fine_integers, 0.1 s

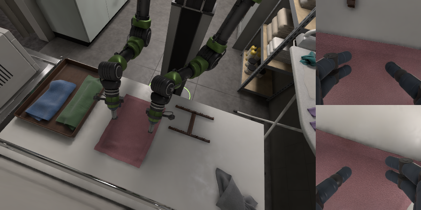R 573 -190 914, -1 -1 -100, -93 -36 2, 50, tips 0 -34 146, 12 33 147, -12 33 147. L 575 8 914, 4 0 -100, 100 4 4, 50, tips 0 34 145, 12 -33 147, -12 -33 147. Base. Camera 859 59 1628, -48 -8 -87, -32 94 9
57289,-19041,91430,25770,-17645,-18,4954,0,-3389,14551,1152,3283,14653,-1151,3266,14678,57540,849,91416,21516,22477,490,4963,0,3404,14523,1151,-3272,14664,-1152,-3268,14671,0,0,0

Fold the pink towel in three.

55147,-19042,89562,24601,-19150,-155,4998,0,-3416,14554,1152,3318,14657,-1151,3300,14682,55655,963,89555,22402,22016,-35,4984,0,3431,14527,1152,-3258,14668,-1152,-3301,14675,-10,-23,0
